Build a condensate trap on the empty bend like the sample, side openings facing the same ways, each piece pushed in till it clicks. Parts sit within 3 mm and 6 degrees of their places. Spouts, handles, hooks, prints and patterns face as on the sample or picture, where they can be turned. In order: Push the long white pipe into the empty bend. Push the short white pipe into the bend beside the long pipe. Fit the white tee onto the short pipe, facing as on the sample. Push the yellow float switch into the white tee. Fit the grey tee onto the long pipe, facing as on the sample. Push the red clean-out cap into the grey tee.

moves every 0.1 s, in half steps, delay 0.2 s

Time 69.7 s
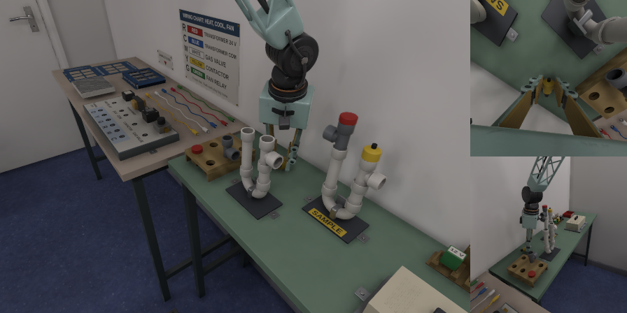C536 R534621415506598519405500532032e457456355

hold
hold
hold
hold
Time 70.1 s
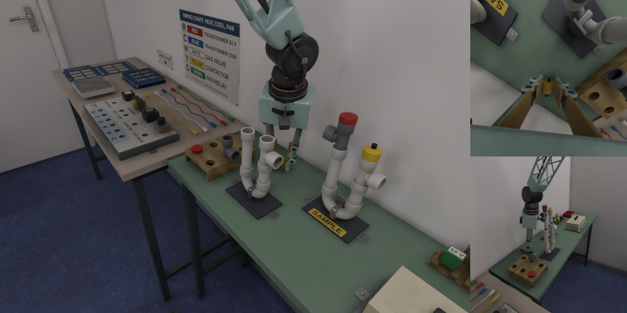C536 R534621415506598519405500532031e457456355

R498482494
R494458487498498499500
R490428478488492493500
R489414474478484487500
R485410475467478484500
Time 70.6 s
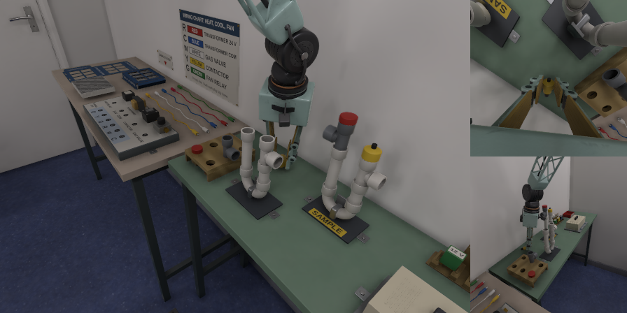C536 R534615413508598518405502531031e454448353

R487414476460476482500
R488416480451474480500
R487414476445470480500
R487412476441468481500
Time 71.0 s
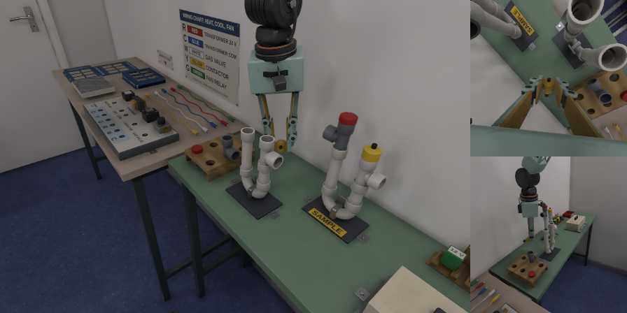C536 R531596408519598499402519511031e441434359

R486414477439470481500
R486418477438472484500
R483422474436474486500
R480426466435476489500
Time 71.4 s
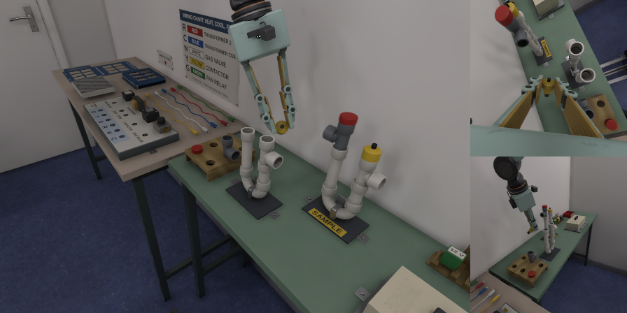C536 R527577403535588468407529478031e428429369

R475430459433478491500
R469446448434480493500
R464468437439484496500
R467494439449490497500
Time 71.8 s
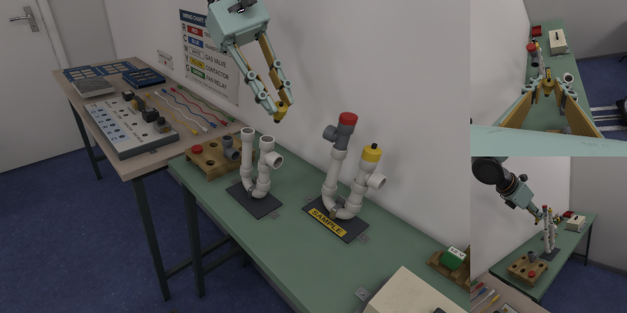C536 R522562394549565442416518449031e420430378

R474512451464496497500
R484520473479500499500
R493520489
R499512498
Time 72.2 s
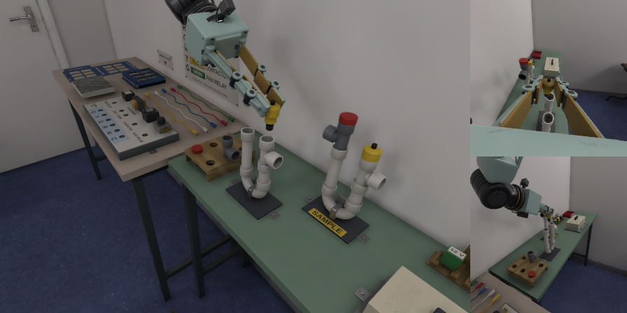C536 R516561382556544430421502438031e419435383

R502506499
hold
hold
R498512501
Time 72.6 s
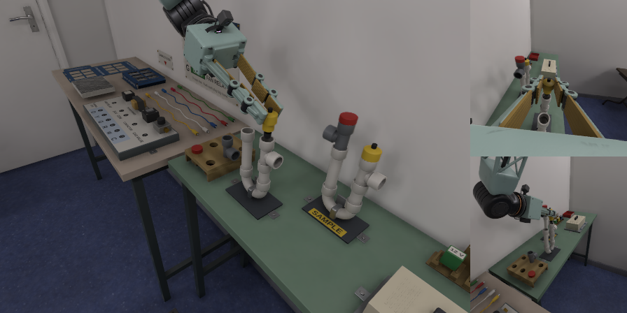C536 R516563382555542428421500439031e420437384

R498524501
R501528502
R500524500
R500518500
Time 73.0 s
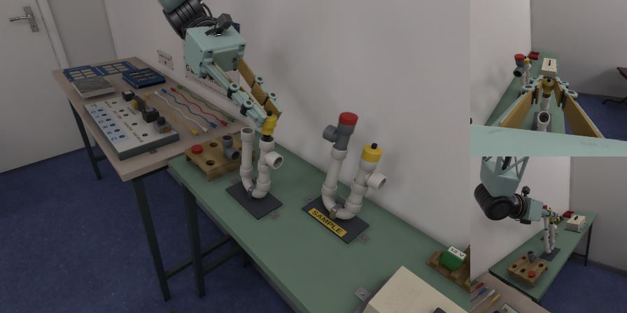C536 R515567382555542428421501439031e421440385

R500516500
R500520500
R500522500
R502522499
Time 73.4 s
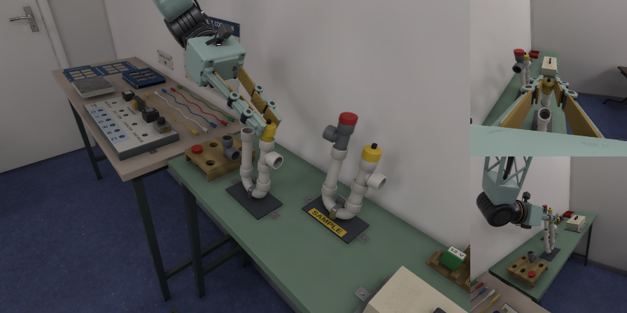C536 R515571382555542428421501439031e422443386

R501520498
R501526498
R503532497
R503534495
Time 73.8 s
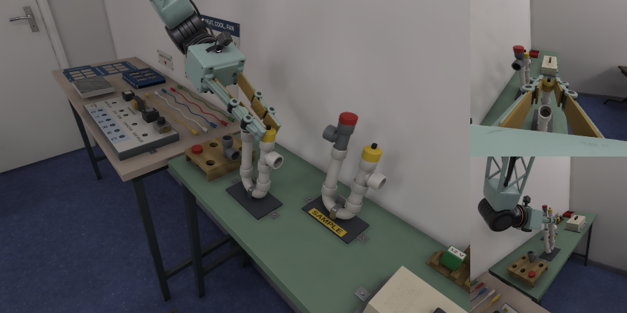C536 R515573382556541428421501439031e422446388

hold
hold
R503514497
R500500500
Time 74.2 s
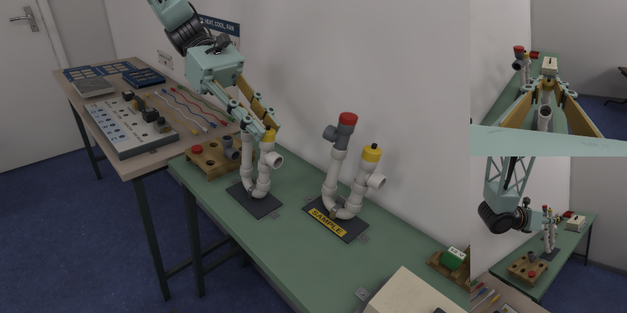C536 R515574382556540428421501439031e423446388

R500496500
hold
hold
R500500500500500500512
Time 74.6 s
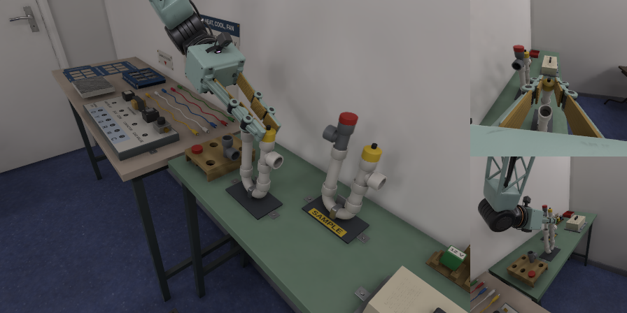C536 R516574382556542428421501439031e422445387

R500502500
hold
hold
hold
